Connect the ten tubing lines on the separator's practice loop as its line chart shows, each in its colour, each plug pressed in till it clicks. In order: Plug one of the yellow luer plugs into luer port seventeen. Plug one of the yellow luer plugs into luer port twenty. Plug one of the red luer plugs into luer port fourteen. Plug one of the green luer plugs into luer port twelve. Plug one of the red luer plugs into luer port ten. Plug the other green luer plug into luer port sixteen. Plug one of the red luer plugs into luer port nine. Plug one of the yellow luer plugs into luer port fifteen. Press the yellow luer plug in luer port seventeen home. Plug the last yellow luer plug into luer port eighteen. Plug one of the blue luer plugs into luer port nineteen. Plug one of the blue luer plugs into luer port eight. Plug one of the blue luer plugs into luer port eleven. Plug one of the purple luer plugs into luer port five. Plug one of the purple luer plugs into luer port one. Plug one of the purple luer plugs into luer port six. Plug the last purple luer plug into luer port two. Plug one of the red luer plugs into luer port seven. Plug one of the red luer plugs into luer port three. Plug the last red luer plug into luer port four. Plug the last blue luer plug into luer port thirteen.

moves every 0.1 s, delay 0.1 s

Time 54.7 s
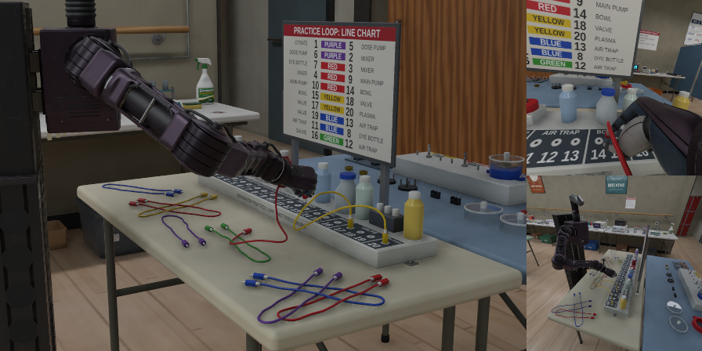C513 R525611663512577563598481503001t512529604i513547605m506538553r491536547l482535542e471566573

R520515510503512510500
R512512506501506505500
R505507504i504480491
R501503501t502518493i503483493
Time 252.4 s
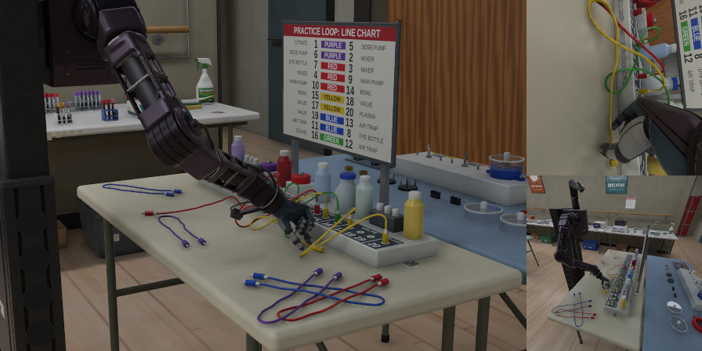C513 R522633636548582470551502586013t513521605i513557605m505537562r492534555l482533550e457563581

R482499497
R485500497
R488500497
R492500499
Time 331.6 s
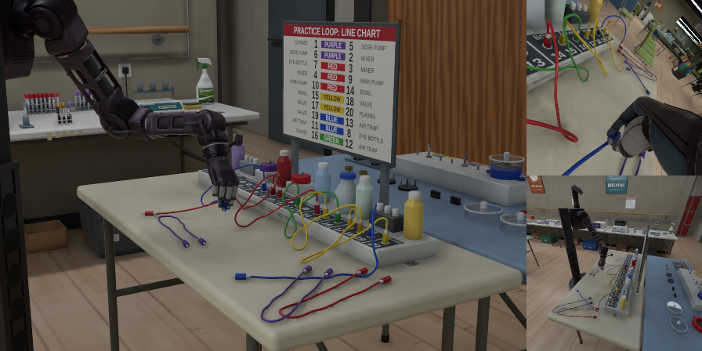C513 R478618663493599514545515412000t499534602i514543604m506537553r491536547l482535543e407571706

hold
hold
hold
hold
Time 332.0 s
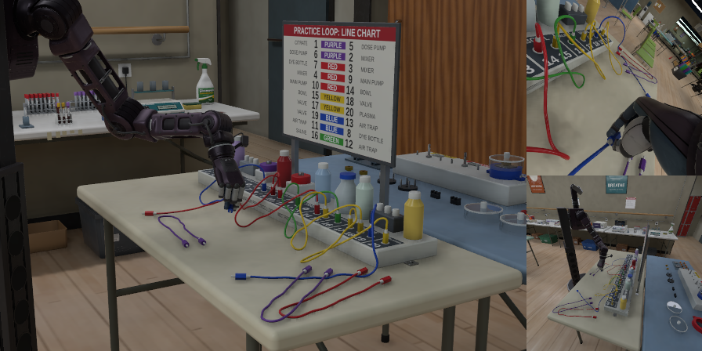C513 R481618660493599514545515412000t499534602i514542604m506537553r491536547l482535543e410571703

hold
hold
hold
hold
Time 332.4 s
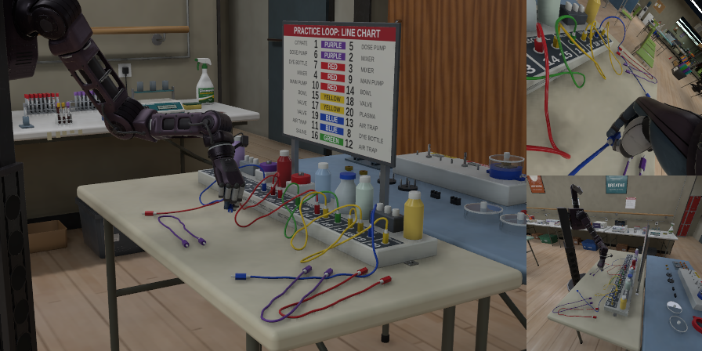C513 R481618660493599514545515412000t498534602i514542604m506537553r491536547l482535543e410571702

R500500497
R502502492500499500500e507497498
R506505483500496500500e512496493
R508509475500493500500e513499483
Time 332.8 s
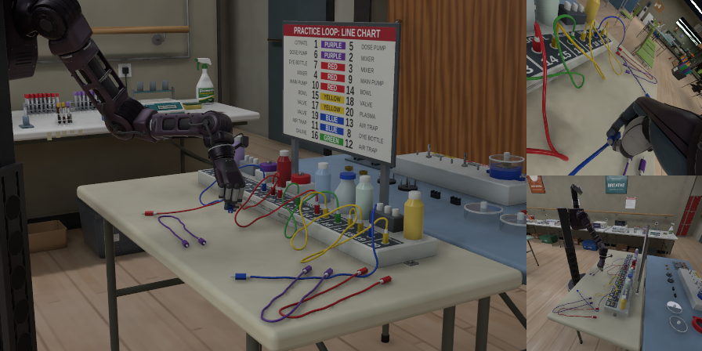C513 R481619659493599514545515412000t498534602i514542604m506537553r491536547l482535543e411571702

R510512469500491500500
R511514467500490500500
R511516470500490499500
R510519474500491499500e506504464
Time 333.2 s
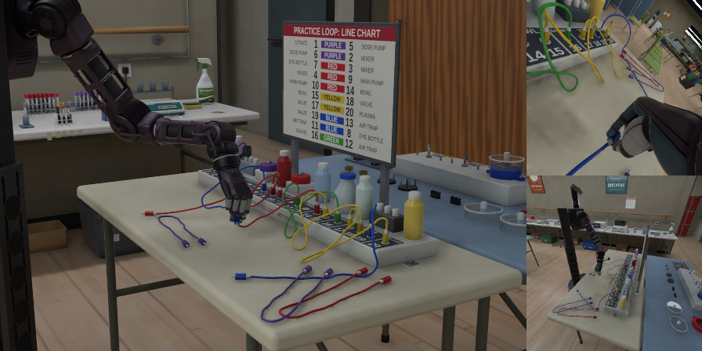C513 R486623648491599513555516418000t498534602i514542604m506537553r491536547l482535543e416571693

R507520482500494499500e504503470
R504518489500497500500
R502512496
R500507499
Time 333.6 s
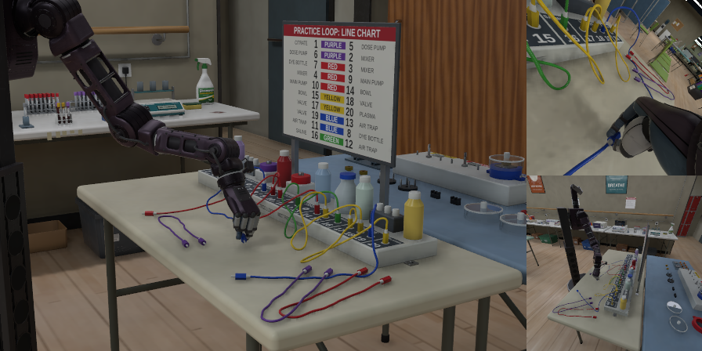C513 R489631640490599512562516423000t498534602i514542604m506537553r491536547l482535543e418572682

hold
hold
hold
R499499500499497499500t514515496i502489495m500500501r500500501
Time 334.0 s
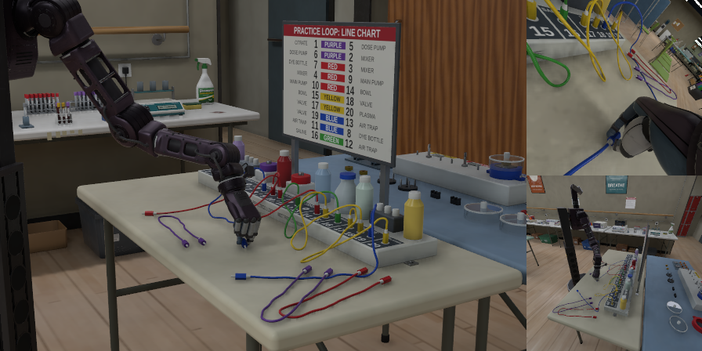C513 R489633639490599512562516423000t498534602i514542604m506537553r491536547l482535543e418572680

R499499501499494498500t512505500i500499499m500500503l501498502
R499499501498488498500t509493502i499511502m499499508r500499505l501498505
R499499501497482497500t508488502i498515501m499500506r500498507l501498506
R499499501495476496500t511489502i499513501m500500503
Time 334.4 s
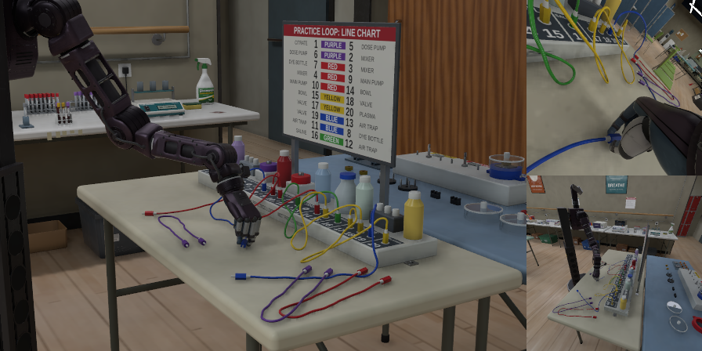C513 R489633639491599509570513430001t503529603i514549605m505536558r491535550l482533546e416573680

R499499501495471494500t509492501i499509500m500500502r500500504l500500503
R498499502494469494500t506497500i500503500m500500503r500500502
R498499501494468494500t502500500i500499500m500500502
R498499501495469494500m500500501
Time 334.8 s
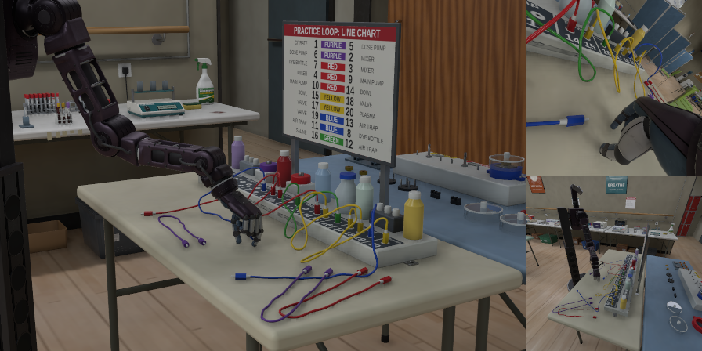C513 R489633640497600499593503462015t513521604i513559605m505537562r491534555l482533550e408577674

R498499501496471494500
R498499501496474495500
R499497501496478496500
R498493502494486497500
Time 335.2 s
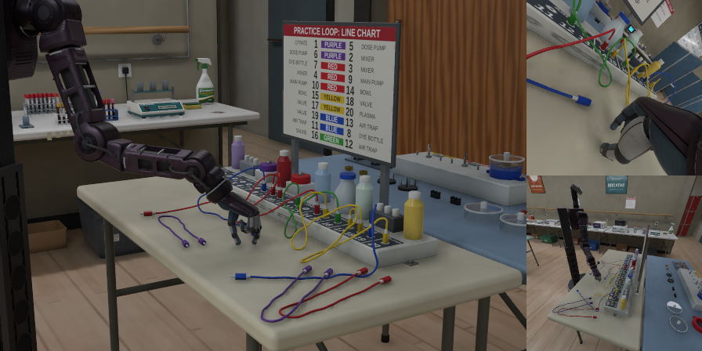C513 R489632639505600492600495499013t513521604i513558605m505537562r491534556l482533550e401579662

R498489504491493497500
R497488507485497496500
R497490510478497495500
R497493511473496495500
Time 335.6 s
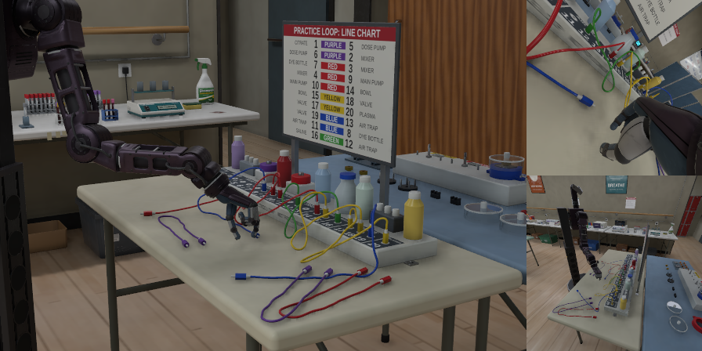C513 R489629640511597478599491511013t513521604i513558605m505537562r491534556l482533550e397580660

R497495511472496495500e489506533
R496497511472497495500
R496498512473497494500
R496499512477497495500
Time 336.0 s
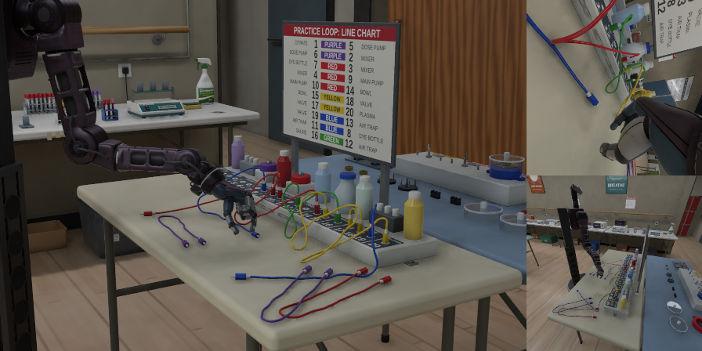C513 R488626643519581445598490519013t513521604i513558605m505537562r491534556l482533550e392582672

R496500510482497496500
R497500507489498498500
R498500504494499499500
hold
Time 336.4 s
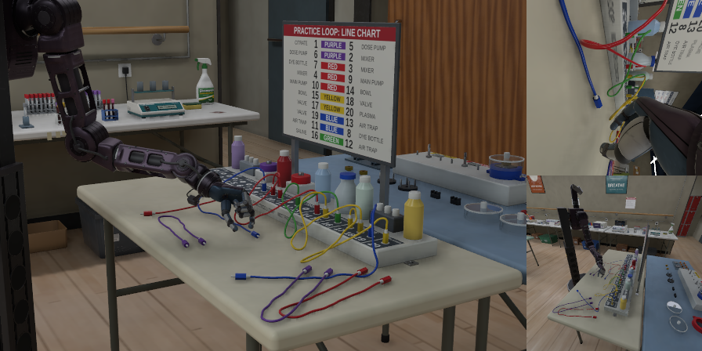C513 R487626646525566430596490525013t513521604i513558605m505537562r491534556l482533550e390582683

hold
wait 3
R500499505499499500500
R501499511499497500500
R504500524498491501500
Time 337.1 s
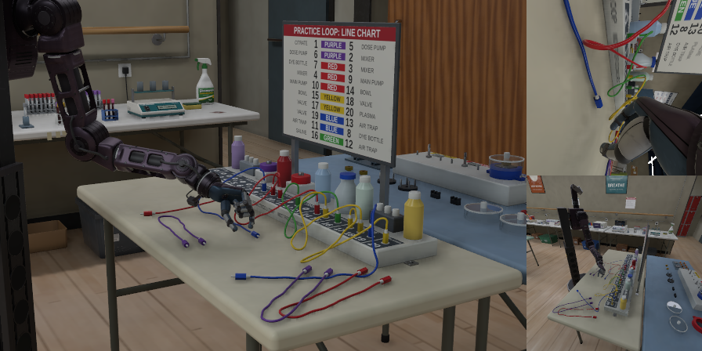C513 R487626647526565429596490526013t513521604i513558605m505537562r491534556l482533550e390582684

R506500533497486501500
R506501534497485501500
R504501529498488501500
R503501519499492501500
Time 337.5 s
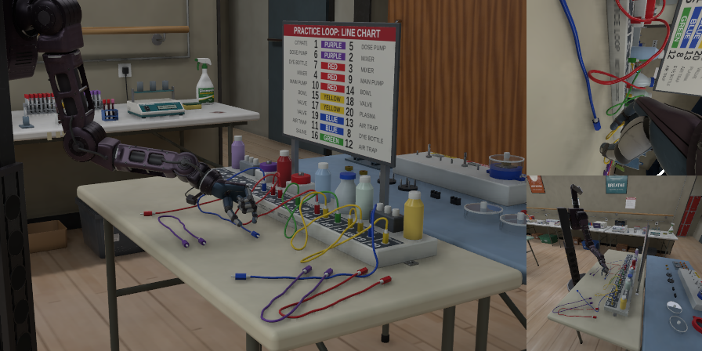C513 R489626658535563431591493540013t513521604i513558605m505537562r491534556l482533550e388583684

R502500511
hold
hold
R499499501
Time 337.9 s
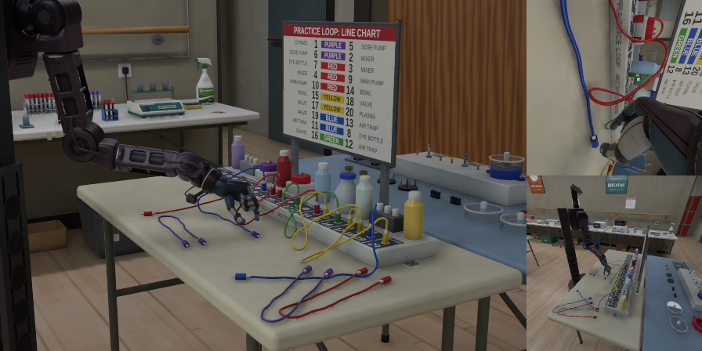C513 R490627663540563433588494547013t513521604i513558605m505537562r491534556l482533550e388583683

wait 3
R501501496
R504502492
R507505487
R507509486501499501500
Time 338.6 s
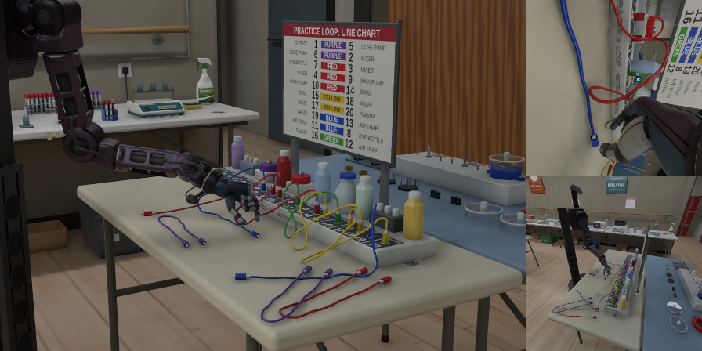C513 R491627662540563433588494547013t513521604i513558605m505537562r491534556l482533550e389583682

R505514490
R501516496
R500512500
R499507501
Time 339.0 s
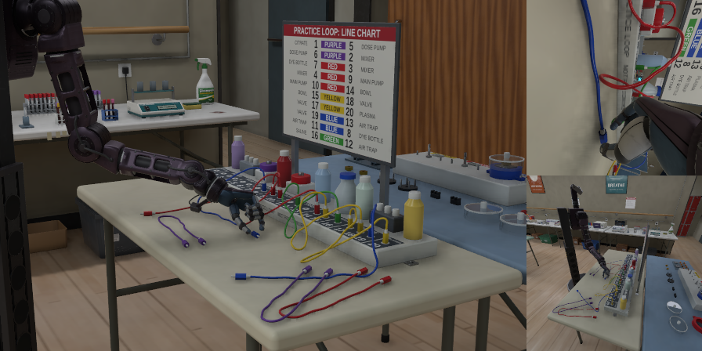C513 R493632658540564434588494547013t513521604i513558605m505537562r491534556l482533550e393582679

hold
R499501500
hold
hold
Rt501504500i500495500
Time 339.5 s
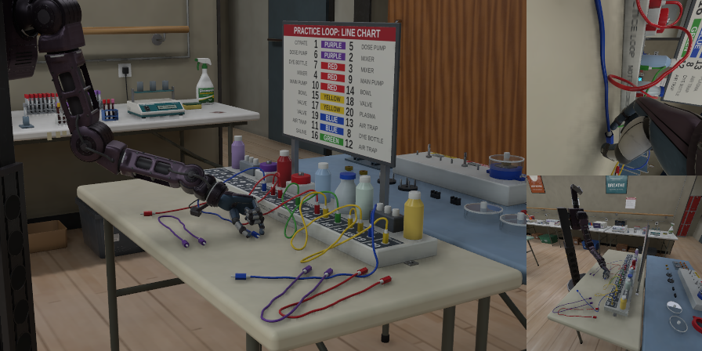C513 R493634658540564434588494547013t512522604i513558605m505537562r491534556l482533550e394582680

hold
Rt501504500i500495500
Rt501504500i500495500
Rt501504500i500495500
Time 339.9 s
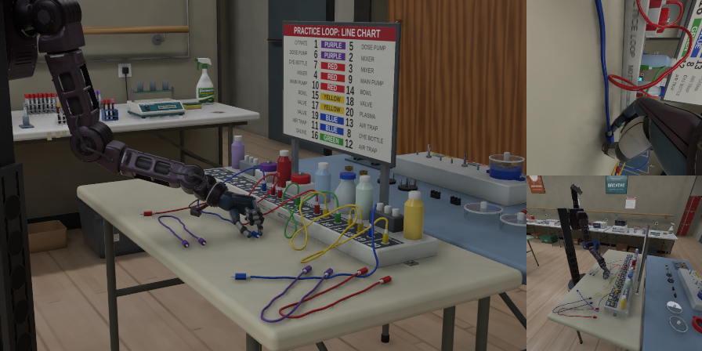C513 R493634658539564434588494547007t511525604i513553605m505537562r491534556l482533550e394582679

Rt501505500i500495500
Rt501505500i501494500
Rt502503499i501496499
Rt502510497i502489496m500500498r500500498l500500498
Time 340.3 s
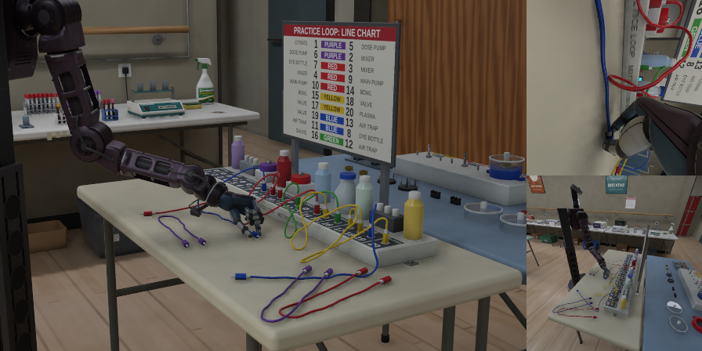C513 R493634658540564434588494547003t511527605i513549606m505537562r491534556l482533550e394582679

Rt502511496i502489495m500500497
Rt502509497i501492496r500500497l501500498
Ri501492497m500500497l501500498
Rr500500498
